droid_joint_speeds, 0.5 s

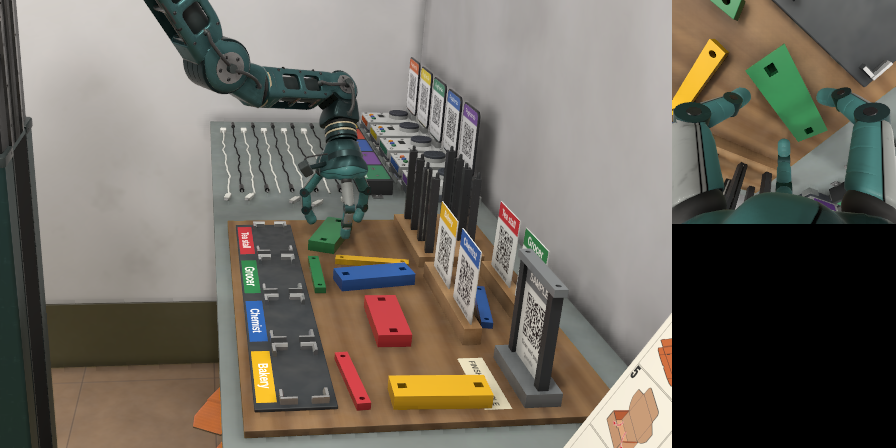R joints -28 27 55 -37 -98 -67, 473 136 53, 0 0 -100, -9 100 0, 86, tips 0 -52 153, 44 26 152, -44 26 153. Torso joints 811. Base. Camera 202 -1348 633, 16 92 -36, 99 -16 5

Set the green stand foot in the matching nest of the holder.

[0.00, 0.06, -0.26, 0.01, 0.17, 0.11, 0.53, 0.000, 0.021, 0.000, -0.018, -0.012, -0.001, 0.017, -0.011, 0.000, 0.000, 0.000, 0.000, 0.000]
